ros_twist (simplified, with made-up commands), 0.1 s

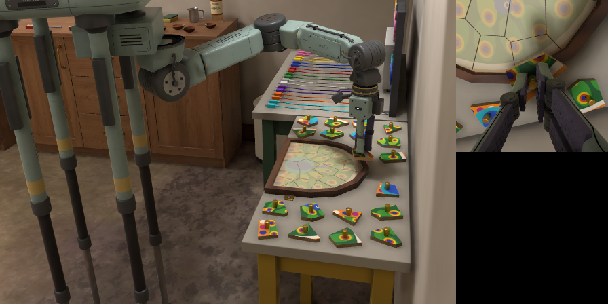R 751 -108 74, 1 0 -100, 52 85 0, 10. Base. Camera 447 -1404 707, -4 90 -44, 100 2 -5

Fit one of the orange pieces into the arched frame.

twist: {linear: {x: -0.045, y: 0.024, z: -0.031}, angular: {x: 0.01, y: 0.04, z: -0.58}}
gripper: {position: 0.000}
cmd_vel: {linear: {x: 0.000, y: 0.000}, angular: {z: 0.00}}
